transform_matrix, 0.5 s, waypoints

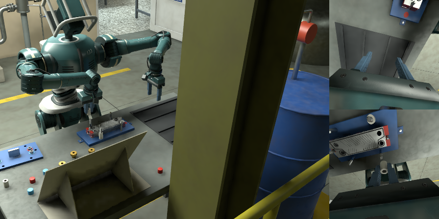R 246 -25 127, -25 -1 -97, 0 -100 1, 19. L 360 301 167, -1 0 -100, -100 0 1, 68. Base. Camera 1640 -743 1041, -65 57 -50, 63 77 6
right matrix: 0.968 0.003 -0.250 0.246 0.001 -1.000 -0.006 -0.025 -0.250 0.005 -0.968 0.127; gripper: 0.019
left matrix: 0.000 -1.000 -0.005 0.360 -1.000 0.000 0.002 0.301 -0.002 0.005 -1.000 0.167; gripper: 0.068
base: 0.000 0.000 0.000

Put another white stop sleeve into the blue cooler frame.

right matrix: 0.969 -0.001 -0.248 0.245 -0.001 -1.000 0.000 -0.017 -0.248 0.000 -0.969 0.120; gripper: 0.015
left matrix: -0.009 -1.000 0.001 0.360 -1.000 0.009 0.003 0.301 -0.003 -0.001 -1.000 0.167
base: -0.001 0.000 0.000
